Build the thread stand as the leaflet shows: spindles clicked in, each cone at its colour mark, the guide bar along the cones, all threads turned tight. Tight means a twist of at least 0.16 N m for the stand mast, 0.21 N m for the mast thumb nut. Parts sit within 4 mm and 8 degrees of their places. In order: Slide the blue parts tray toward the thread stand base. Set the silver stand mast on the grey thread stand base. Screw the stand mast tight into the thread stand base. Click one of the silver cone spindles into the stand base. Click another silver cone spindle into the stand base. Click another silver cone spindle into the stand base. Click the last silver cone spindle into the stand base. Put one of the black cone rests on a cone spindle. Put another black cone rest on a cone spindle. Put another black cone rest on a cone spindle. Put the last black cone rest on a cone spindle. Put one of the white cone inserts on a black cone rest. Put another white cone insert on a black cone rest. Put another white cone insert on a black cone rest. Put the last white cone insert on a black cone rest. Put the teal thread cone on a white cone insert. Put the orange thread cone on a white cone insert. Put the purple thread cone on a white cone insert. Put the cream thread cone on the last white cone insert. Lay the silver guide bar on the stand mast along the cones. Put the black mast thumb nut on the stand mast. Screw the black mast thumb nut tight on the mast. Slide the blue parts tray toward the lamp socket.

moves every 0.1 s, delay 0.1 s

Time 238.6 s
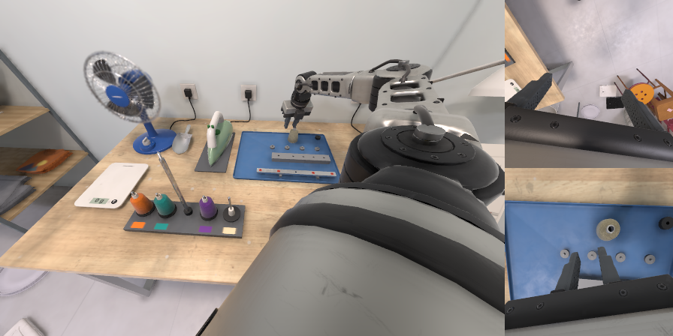C545 R547601421494595529598501519029e575531338 L374533217500600500436500423110e413486157 E449545

R520508521501500499500e479502510
R511511512e485504506
R505509504
hold
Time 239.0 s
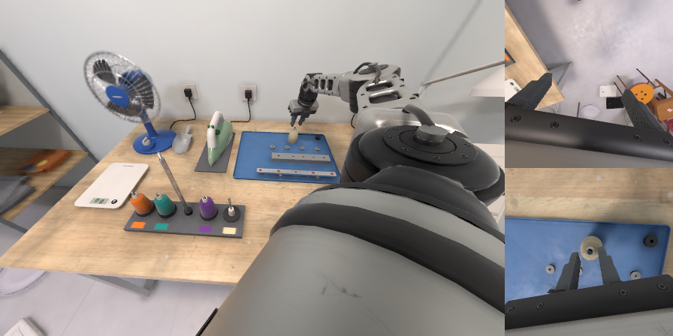C545 R555605428494595530598500519029e566533343 L374533217500600500436500423110e413486157 E449545

R500500500
hold
R500501500
R500506500
R500512501
R500514501
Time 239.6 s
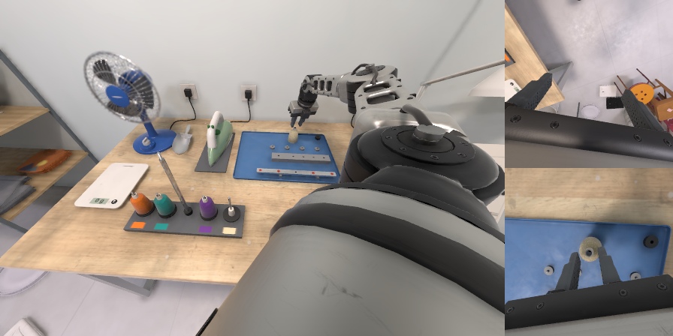C545 R555606429494595530598500519029e565534343 L374533217500600500436500423110e413486157 E449545

R499512500
R500507500
hold
hold
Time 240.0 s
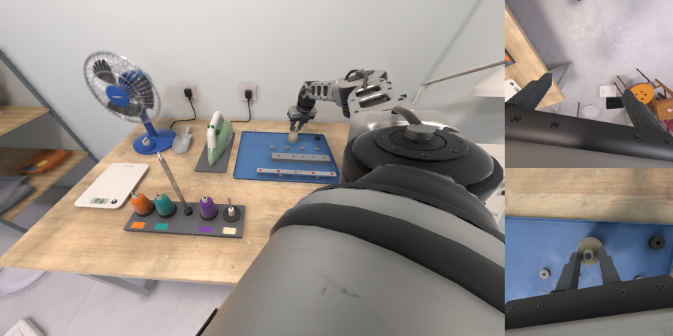C545 R555611429494595530598500519029e563536344 L374533217500600500436500423110e413486157 E449545

R499500500500500500471
hold
hold
hold
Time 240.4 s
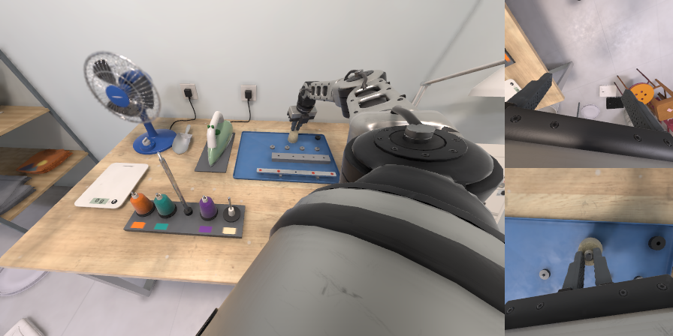C545 R554611429494595530598500519015e563536344 L374533217500600500436500423110e413486157 E449545

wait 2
R499490497
R497480493500501500500
R494478482500503500500
R489481470499504501500
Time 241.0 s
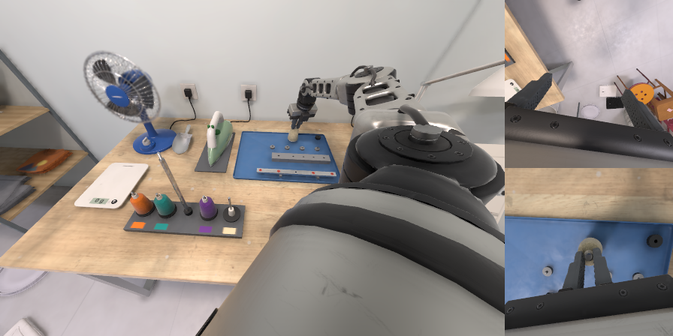C545 R554607427495595530598499519014e567533342 L374533217500600500436500423110e413486157 E449545

R485482462500505501500
R483480457500506500500
R481478455500506500500e527502477
R480479455499506500500e521505479
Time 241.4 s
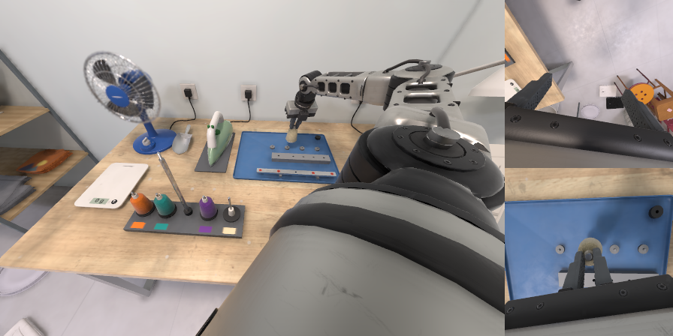C545 R548598412497595531599500511014e582530332 L374533217500600500436500423110e413486157 E449545

R478481456499506500500
R476483456499507500500
R474486456499507500500
R472487457499507500500
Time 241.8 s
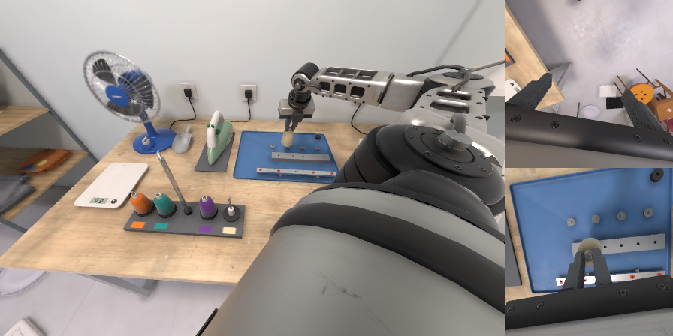C545 R538589393500595532600500502014e590531325 L374532217500600500436500423110e413486157 E449545

R469489458499507500500
R467490459499507500500
R467491459499507500500
R467491459498507500500
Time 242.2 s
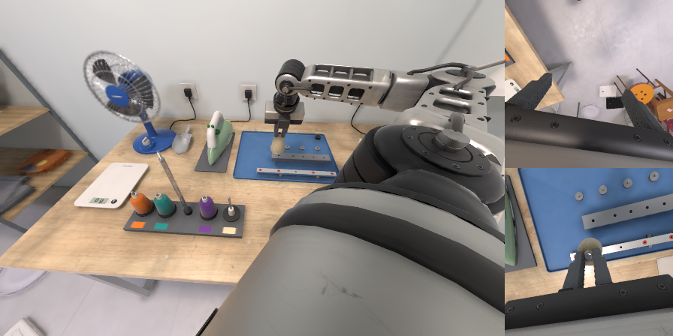C545 R525583374503595532600500491014e589530327 L374532217500600500436500423110e413486157 E449545

R466491459498507500500
R466491458499507500500
R467492458500507500500
R468494458499506500500e460489524 Le499500500
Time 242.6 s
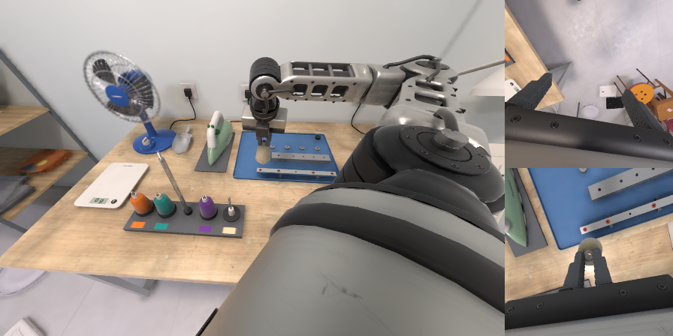C545 R510579356506595531598500480014e578529335 L374532217500600500436500423110e413486157 E449545

R469497458499506500500e455486522
R469499458500505500500e450487520
R471503457499504500500e446491516
R473505459499504500500e446493512
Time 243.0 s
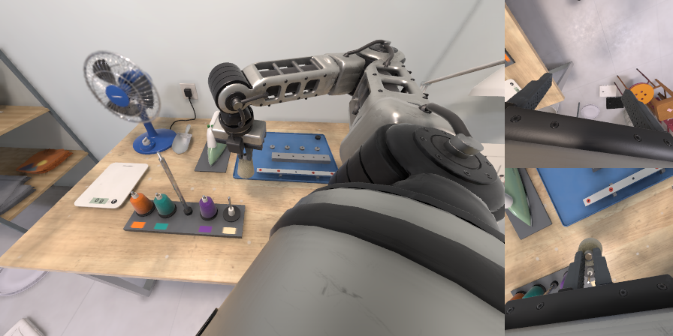C545 R496577338509595530596500472014e559524345 L374533217500600500436500423110e413486157 E449545

R478505466e454495507
R485504475499502500500
R492503486
hold
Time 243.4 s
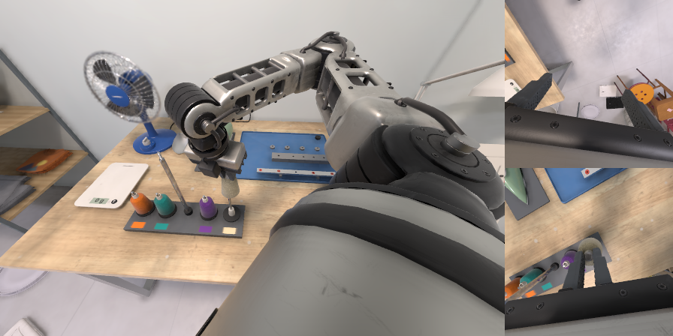C545 R486579323511595529595499468014e539522349 L374533217500600500436500423110e413486157 E449545

R499500500
hold
hold
R500504500
